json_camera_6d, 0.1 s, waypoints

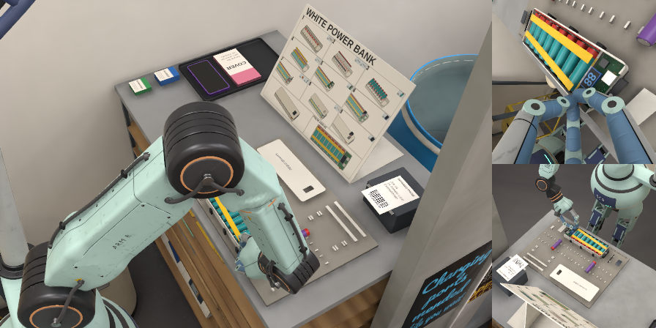R -3 200 1191, -35 6 93, 38 92 9, 0, tips 0 -5 144, 11 0 147, -6 2 145. Base. Camera 1062, 0 -67 -74
{"arm": {"position": [-0.003, 0.200, 1.191], "rotation": [0.855, -0.387, 0.344, 0.382, 0.920, 0.088], "gripper": 0.000, "thumb": [0.000, -0.005, 0.144], "index": [0.011, 0.000, 0.147], "middle": [-0.006, 0.002, 0.145]}, "base": [0.000, 0.000, 0.000]}

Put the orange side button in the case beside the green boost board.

{"arm": {"position": [-0.004, 0.199, 1.192], "rotation": [0.856, -0.386, 0.345, 0.384, 0.920, 0.076], "gripper": 0.000, "thumb": [0.000, -0.006, 0.145], "index": [0.012, 0.000, 0.147], "middle": [-0.007, 0.003, 0.146]}, "base": [0.000, 0.000, 0.000]}
